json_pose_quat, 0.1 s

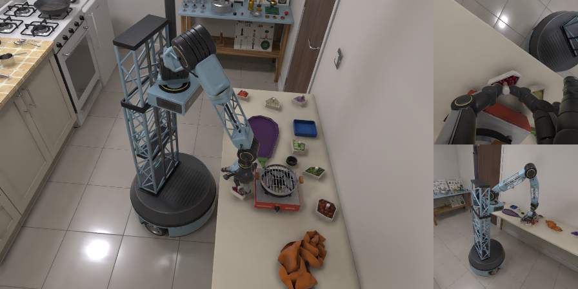R 541 -269 80, -4 3 -100, -76 65 5, 9, tips 0 -17 175, 30 117 164, 0 15 177, -30 112 168. Base. Camera 732 -1133 1278, -24 65 -72, 92 40 5
{"arm": {"position": [0.541, -0.269, 0.080], "rotation": [0.012, 0.416, -0.909, -0.023], "gripper": 0.009, "thumb": [0.000, -0.017, 0.175], "index": [0.030, 0.117, 0.164], "middle": [0.000, 0.015, 0.177], "ring": [-0.030, 0.112, 0.168]}, "base": [0.000, 0.000, 0.000]}

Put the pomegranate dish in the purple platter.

{"arm": {"position": [0.533, -0.245, 0.118], "rotation": [0.010, 0.352, -0.936, -0.024], "gripper": 0.000, "thumb": [0.000, 0.002, 0.165], "index": [0.030, 0.109, 0.170], "middle": [0.000, -0.016, 0.161], "ring": [-0.030, 0.109, 0.170]}}
